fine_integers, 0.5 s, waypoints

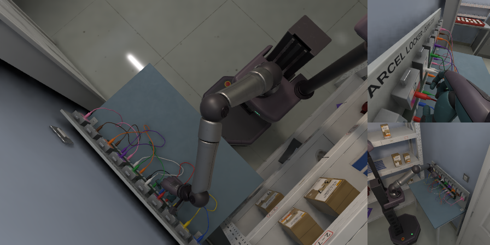R 716 63 209, 49 7 -87, -4 -99 -10, 24, tips 14 20 109, 16 75 110, 7 45 66, -10 41 59, -22 40 53. Base. Camera 569 37 1497, -10 -11 -99, -74 68 0
71639,6269,20895,-29489,930,-7734,2418,1442,2045,10860,1610,7452,11006,681,4474,6645,-982,4141,5878,-2153,3986,5264,0,0,0

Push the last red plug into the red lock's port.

62884,6216,23748,-29480,880,-7689,3756,1478,1109,11377,1431,8309,11486,581,4374,7345,-980,4047,6462,-2085,3856,5961,-5,2,-3
